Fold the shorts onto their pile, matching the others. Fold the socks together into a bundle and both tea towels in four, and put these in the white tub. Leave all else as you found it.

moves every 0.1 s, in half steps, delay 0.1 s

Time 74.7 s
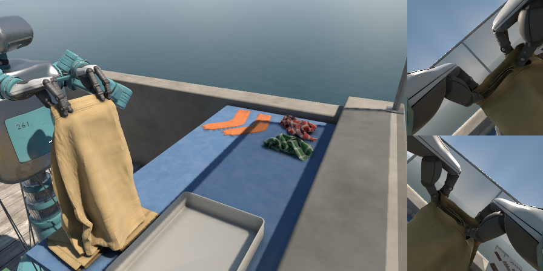C527 R406571436567572480569430479000t521534625i521552626m504547626e301561403 L424571460551572453447569549000t514464625i522449626m503451625e407600547

R509452497499508496500 L517452491497508497500e515452513
R506458500499508496500 L514458494497508497500e511462512
R504468501499508498500 L509470497499508498500
R498488501 L502490501500506500500
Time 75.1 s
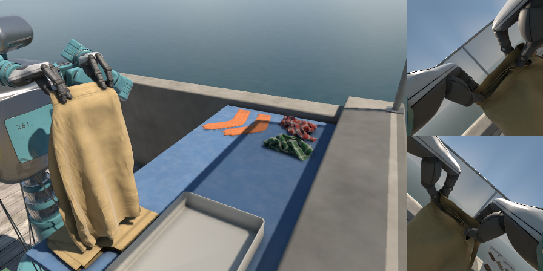C527 R408561435567570475566429475000t521534625i521552626m504547626e304556406 L427561458549570448452571551000t514464625i522449626m503451625e410591549

R493510504500504500500 L494510505
R485528508501502502500 L485528508501502502500
R479538515503500505500 L480538513503500503500
R476544516503500505500 L476544516503500503500
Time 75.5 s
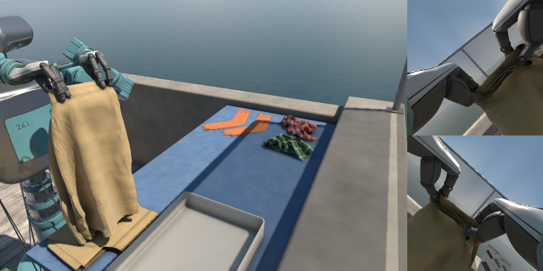C527 R406563436566570474565429474000t521534625i521552626m504547626e304556406 L426563458547571448453571552000t514464625i522449626m503451625e410593550

R475544515501500504500 L474546517503500503500
R477542514501500504500e495506496 L475542515503500503500
R477536514503500505500 L477536514505498504500
R477534514503498505500 L477534514505498504500
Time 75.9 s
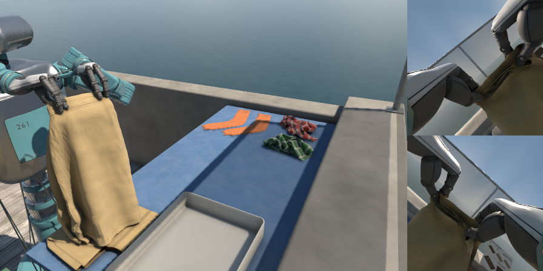C527 R401572439564573475568432473000t521534625i521552626m504547626e303559404 L421572462546573449451569554000t514464625i522449626m503451625e409600552

R479534515502498507500 L476534516505498504500
R479532515502498507500 L478532516505498504500
R478530516503498505500 L478530516505498504500
R479528515501498504500 L478528516503498503500
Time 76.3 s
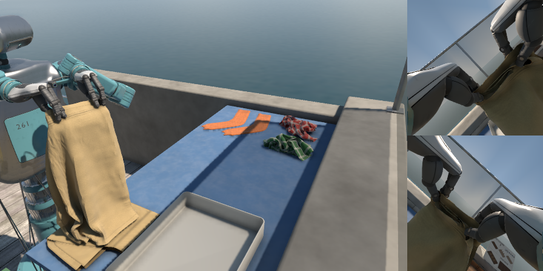C527 R396580443561576477571435473000t521534625i521552626m504547626e302562403 L415580466545576453448565556000t514464625i522449626m503451625e409604554

R482524511501498504500 L479524515503498503500
R486520511 L484520512503498503500
R489516509501500502500 L487516509503498503500e501502502
R491510508501500502500 L489512507
